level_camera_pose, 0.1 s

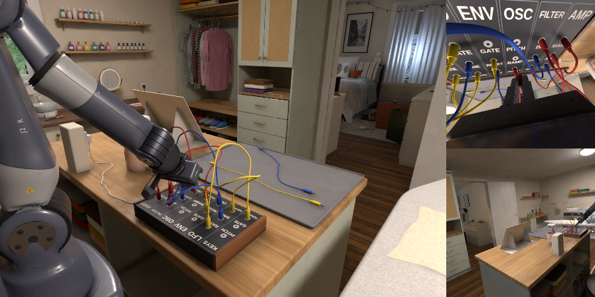R -91 354 678, 24 74 63, -92 -2 38, 11. Base. Camera 470, 0 34 94, 100 1 0
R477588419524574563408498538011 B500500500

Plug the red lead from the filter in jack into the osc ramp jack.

R477595420524574563408498538000
